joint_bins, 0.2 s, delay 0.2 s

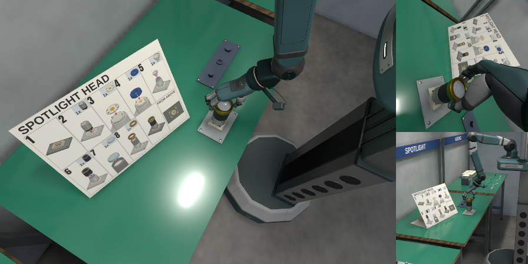R joints -23 71 129 -58 -11, 391 147 131, 7 -10 -99, 85 52 1, 62, tips 15 8 124, 24 85 126, 7 85 125. Torso joints 908. Camera 345 534 757, 11 -39 -92, -89 -45 8

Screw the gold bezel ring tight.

122 148 126 85 72 166 128 128 128 128 128 128 128 128 128 128
